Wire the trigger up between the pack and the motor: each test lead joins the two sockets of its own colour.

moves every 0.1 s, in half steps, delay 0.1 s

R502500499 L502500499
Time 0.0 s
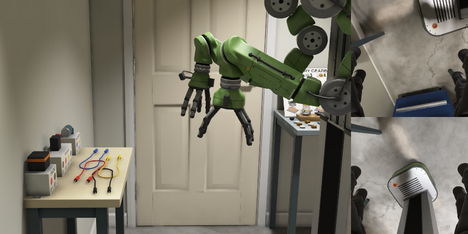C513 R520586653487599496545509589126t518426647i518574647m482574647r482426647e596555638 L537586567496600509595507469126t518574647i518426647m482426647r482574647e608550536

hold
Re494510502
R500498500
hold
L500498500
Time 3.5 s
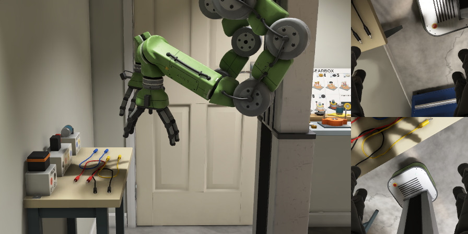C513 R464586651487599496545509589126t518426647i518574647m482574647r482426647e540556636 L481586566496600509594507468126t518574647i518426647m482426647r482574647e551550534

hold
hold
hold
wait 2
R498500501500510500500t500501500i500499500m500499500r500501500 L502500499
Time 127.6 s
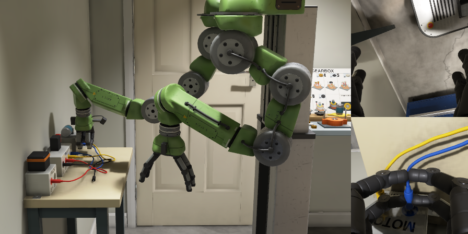C513 R409630684499597523499523403000t518493631i518505632m482509629r482489629e483583651 L494619559496600509594507468126t518574647i518426647m482426647r482574647e565583530

R468496499
R465496500t501522481
R468494499
R475494501
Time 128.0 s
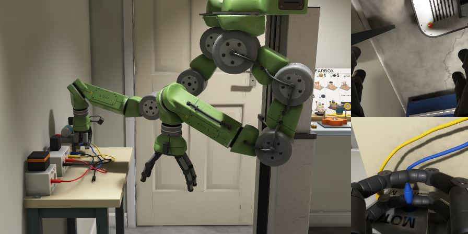C513 R406631684500597523498523403000t518495630i518503631m482509629r482489629e479581651 L495619559495600509594507468126t518574647i518426647m482426647r482574647e565583530

R492496500i500467467m500469474
R506496500
R513496500r500532474
R512496499m500469473
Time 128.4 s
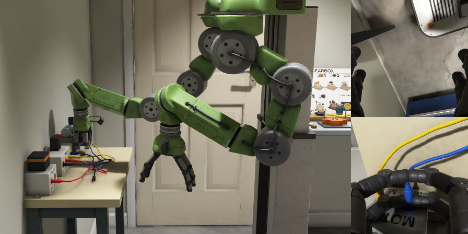C513 R406630684499597523499523403000t519495630i518504631m482509629r482488629e481582651 L493619559496600509595507468126t518574647i518426647m482426647r482574647e565583530

R508496498
R504496499
hold
R504496499
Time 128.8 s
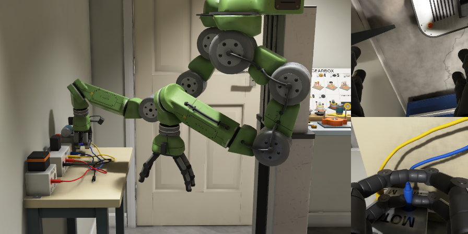C513 R406630684499597523499523403000t519495630i518504631m482509629r482489629e481582651 L493619559496600509595507468126t518574647i518426647m482426647r482574647e565583530

hold
hold
R504500499t500519483i500470471m500472476r500529477
Rt500507492i500485486m500484489r500517489
Rt500492499i500506497m500502499r500500499
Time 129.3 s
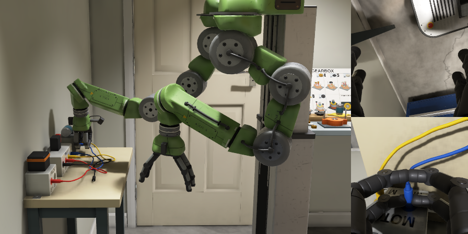C513 R406630684500597523499523403000t519495630i518504631m482509629r482489629e481582651 L493619559496600509594507468126t518574647i518426647m482426647r482574647e565583530

Rt500487501i500515500m500509501r500493501
R502498499m500510501r500492501
R502496499m500509501r500493501
R505482496m500503501r500497501
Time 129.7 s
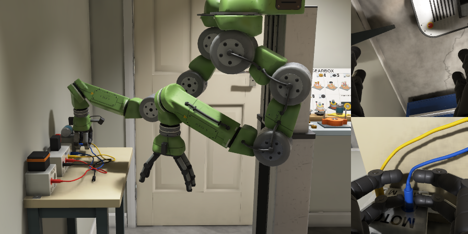C513 R407630684499597523499523403015t519483630i518514630m482516630r482483630e481582651 L494619559496600509594507468126t518574647i518426647m482426647r482574647e565583530

R510470491499498502500t499499500i500502500
R521466479497488509500
R532466466496474520500i500501500r500501500
R541472448496462528500
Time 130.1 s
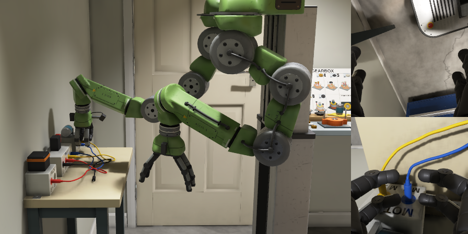C513 R408626682497597523500523403022t519481631i518518630m482519631r482480631e484583650 L494619559496600509594507468126t518574647i518426647m482426647r482574647e565583530

R544478439497454532500
R542484431500450529500
R537486428504448526500
R535490427508448519500
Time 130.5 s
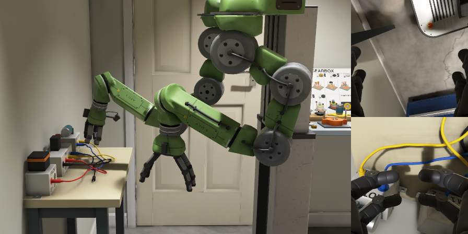C513 R415621671471594516524523406022t518481631i518519630m482519631r482481631e504595645 L494619559496600509594507468126t518574647i518426647m482426647r482574647e565583530

R535494429510450514500
R533494428512452507500
R531494428513452502500
R531494428512452497500
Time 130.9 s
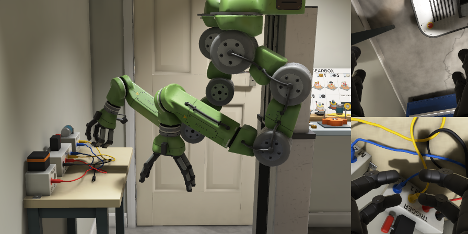C513 R423618653454589507557535425022t518481631i518519630m482519631r482481631e519599640 L494619559496600509594507468126t518574647i518426647m482426647r482574647e565583530

R531496428513452494500
R528498427512452492500
R528500427512452492500
R527500427511452495500
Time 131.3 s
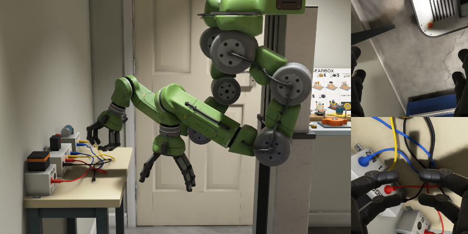C513 R429618637456590500580539454022t518481631i518519630m482519631r482481631e524599637 L494619558496600509594507468126t518574647i518426647m482426647r482574647e565583530

R527502427510452497500
R525504430509454502500
R523506437508460506500
R516508449504468507500
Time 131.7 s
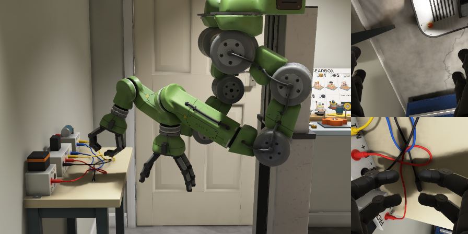C513 R435618622459591493591540488022t518481631i518519630m482519631r482481631e527599636 L494619558496600509594507468126t518574647i518426647m482426647r482574647e565583530

R511510466502476508500
R505506482501486504500
hold
hold
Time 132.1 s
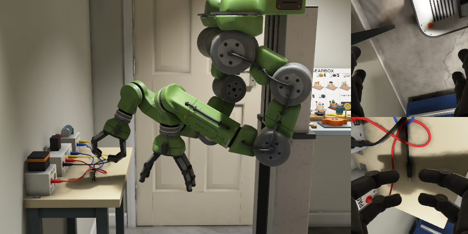C513 R437620614457589488590544506022t518481631i518519630m482519631r482481631e530600636 L494619558496600509594507468126t518574647i518426647m482426647r482574647e565583530

hold
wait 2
R499500502
hold
hold
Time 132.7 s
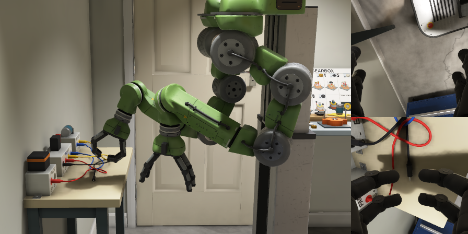C513 R437620613457589488590544506022t518481631i518519630m482519631r482481631e530600636 L494619558496600509594507468126t518574647i518426647m482426647r482574647e565583530

hold
R489516499503500491500
R477532499508498479500
R468542499510498472500
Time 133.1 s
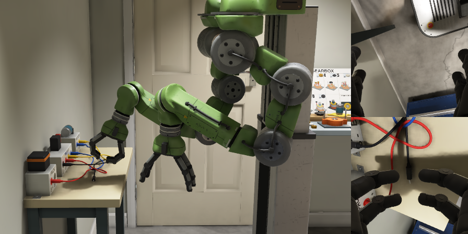C513 R436621614459591489591541507022t518481631i518519630m482519631r482481631e528599636 L494619558496600509594507468126t518574647i518426647m482426647r482574647e565583530

R466546499512498469500
R474544497512498469500
R482538497511498474500
R494530500506500484500
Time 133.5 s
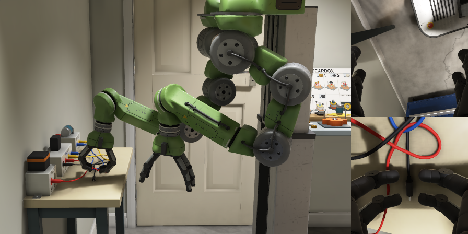C513 R430633613483599497598517511022t518481631i518519630m482519631r482481631e513596632 L493619558496600509594507468126t518574647i518426647m482426647r482574647e565583530

R500522500t500503500i500497500m500497500r500503500
R502514501t500505500i500495500m500495500r500505500
R502510501m500495500r500505500
Rt500504500i500495500m500495500r500505500
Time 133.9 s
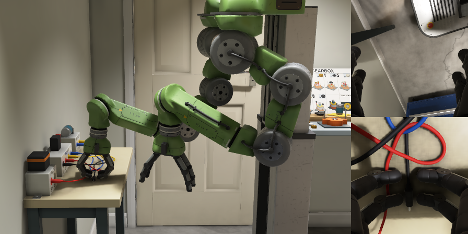C513 R429637613488599499599512511016t518484631i518516630m482516631r482484631e509595631 L494619558496600509594507468126t518574647i518426647m482426647r482574647e565583530

Ri500495500m500495500r500505500
Rt500503500i500495500m500495500r500505500
Rt500503500i500495500m500494500r500502500
R502500501t500504500i500495500m500500499r500500499
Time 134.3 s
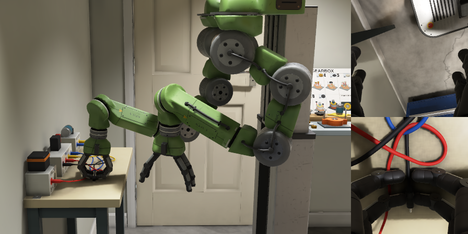C513 R429638613488599499599512511006t518488631i518510631m482511631r482488631e509595631 L494619558496600509594507468126t518574647i518426647m482426647r482574647e565583530

Rt500504500i500495500r500500499
Rt500504500i500495500
R502500499t500504500i500495500
Rt500505500i500494500
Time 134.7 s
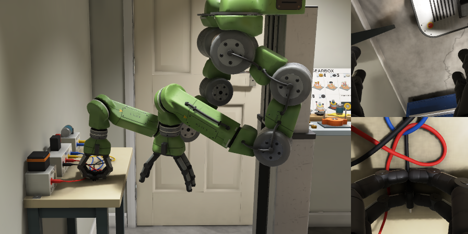C513 R429638613488599499599512511000t518492631i518506631m482512631r482488631e509595631 L494619558496600509594507468126t518574647i518426647m482426647r482574647e565583530

Rt500503499i500497499
Rt500505496i500492495m500494497r500507497
Rm500493497
hold
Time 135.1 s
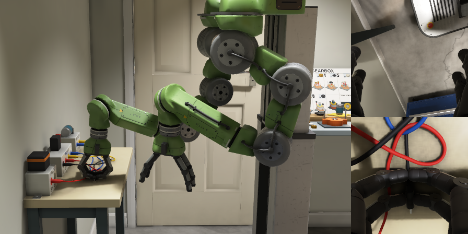C513 R429638613488599499599512511000t518492632i518505632m482511630r482488630e509595631 L494619558496600509594507468126t518574647i518426647m482426647r482574647e565583530

Rt500506496i500491494r500507497
Rm500493497
R502494501t500507495i500490493m500492496r500509496
R502486499i500489492m500491495r500510495
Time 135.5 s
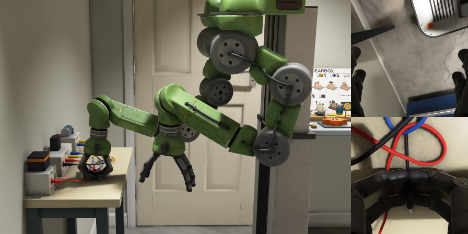C513 R429638613488599499599512511000t518492632i518505632m482511630r482488631e509595631 L494619558496600509594507468126t518574647i518426647m482426647r482574647e565583530

R500478500497508505500t500508494i500488492m500490495
R501474498493518511500t500509494i500487492m500489494r500511494
R503474495488528516500i500487491r500512493
R503472491483536520500t500510493i500486490m500488493r500513493
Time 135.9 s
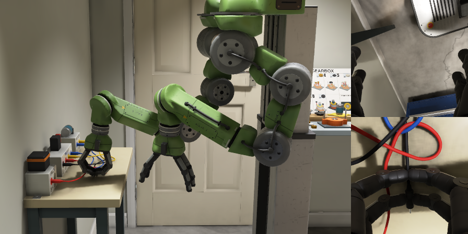C513 R429633613483598496598517502000t518492632i518505632m482511631r482489631e510596632 L494619558496600509594507468126t518574647i518426647m482426647r482574647e565583530

R504474484479540521500i500485489m500487492r500513492
R501476481479542521500t500511492i500484489m500486492r500514492
R500480477478544517500m500486491r500515491
R499484475475544516500i500483488m500485491
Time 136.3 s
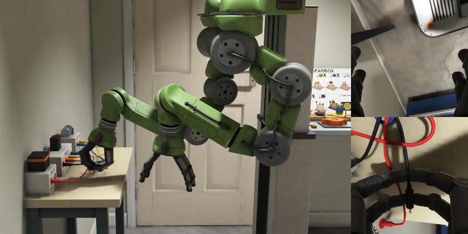C513 R429628609466593490590530469000t518492632i518505632m482511631r482489631e518599633 L494619558496600509594507468126t518574647i518426647m482426647r482574647e565583530

R498488473476542511500t500512491i500482487m500484490r500516490
R498490471477540507500i500481486r500517489
R496492472475540501500t500513490m500483489r500518489
R493492471474542495500t500514490i500480485m500482488r500519488
